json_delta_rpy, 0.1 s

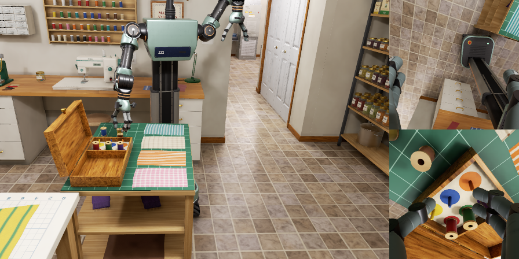R 549 -376 968, 13 -18 -97, 82 58 0, 48, tips 0 -33 145, 12 32 147, -12 32 147. L 314 326 1371, 0 0 -100, 0 -100 0, 126, tips 0 75 145, 12 -74 147, -12 -74 147. Base. Camera 2010 -467 1582, -87 29 -40, 30 95 3

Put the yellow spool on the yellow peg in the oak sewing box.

{"right": {"position": {"x": -19.1, "y": 0.7, "z": -1.4}}}
